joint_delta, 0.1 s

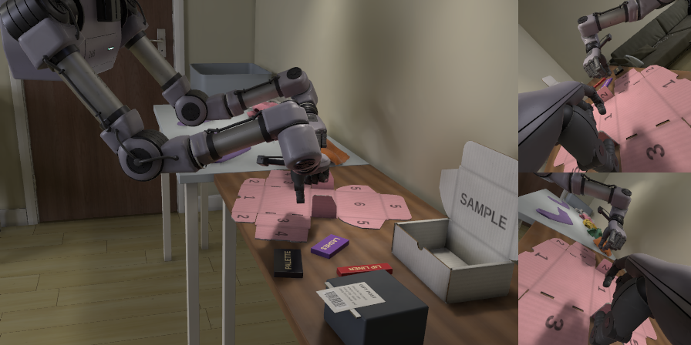R joints 33 2 79 57 -95 -66, 584 -113 72, 6 32 -95, 16 93 33, 25, tips 16 19 108, 23 73 109, 5 44 75, -11 40 66, -27 37 60. L joints 33 2 79 57 -95 -67, 585 115 72, 7 -32 -95, -16 93 -33, 25, tips 15 -19 108, 23 -74 109, 5 -44 75, -11 -40 67, -27 -37 59. Torso joints 408. Base. Camera 573 -1267 508, -8 94 -32, 100 9 3

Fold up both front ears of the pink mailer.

R429493622464432527499t500500500i500500500m500500500r500500501l500500500 L429495622465433526499t500500500i500501500m500500500r500500500l500500501 B500500500
